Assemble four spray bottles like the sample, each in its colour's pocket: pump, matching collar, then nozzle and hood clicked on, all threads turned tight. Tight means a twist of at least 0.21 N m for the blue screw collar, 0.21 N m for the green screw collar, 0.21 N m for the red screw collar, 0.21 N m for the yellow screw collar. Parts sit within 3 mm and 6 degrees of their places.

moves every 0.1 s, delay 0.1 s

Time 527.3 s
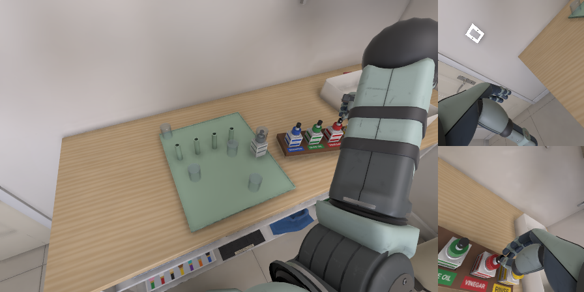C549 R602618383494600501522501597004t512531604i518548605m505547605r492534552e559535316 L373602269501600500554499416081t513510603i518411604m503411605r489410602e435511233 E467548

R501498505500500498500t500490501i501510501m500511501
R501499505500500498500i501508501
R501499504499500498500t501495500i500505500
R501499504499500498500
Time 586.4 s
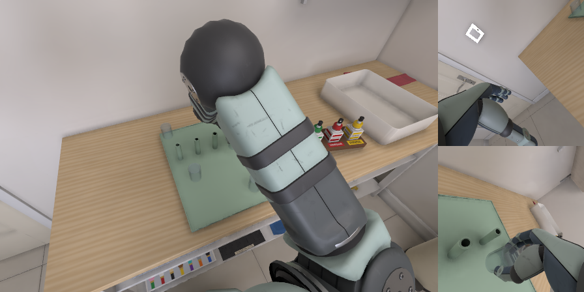C549 R510628368499600499572501569034t513514605i520561605m505561605r491533553e498529299 L373602269501600500554499416081t513510603i518411604m503411605r489410602e436511233 E467548

R534450504500493500500m500490497r500500498
R545459505500493500500r500500498
R554473507500492500500
R559486509500491500500i499491498r500501498
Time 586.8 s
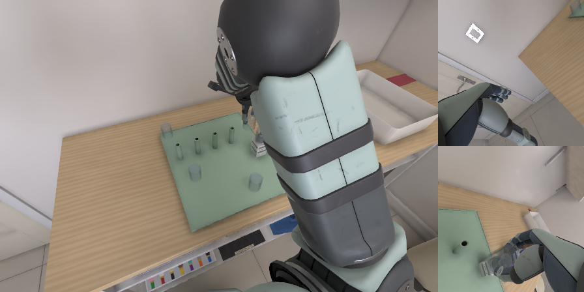C549 R523607371499600499565501576034t513513605i520560605m505560605r491533550e509517291 L373602269501600500553499416081t513510603i518411604m503411605r489410602e436511233 E467548

R562496510500490500500
R562501509500491500500
R556505508501492499500t500519496r500501498e534502516
R547509506501492499500e529505516
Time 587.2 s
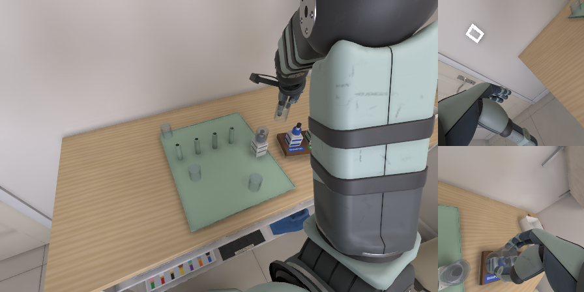C549 R549604375499600499554501584034t513513605i520560605m505560605r491534549e526513295 L373602269501600500553499416081t513510603i518411604m503411605r489410602e435511233 E467548

R532512504500494500500
R519512502500497500500
R508507500
R502502499
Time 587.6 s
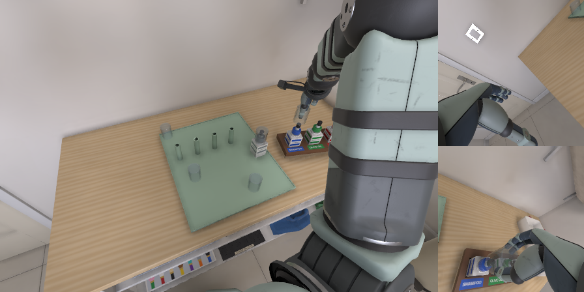C549 R564609377499600499547501588034t512514604i520560605m505560605r491535547e536515301 L373602269501600500553499416081t513510603i518411604m503411605r489410602e435511233 E467548

hold
hold
hold
hold
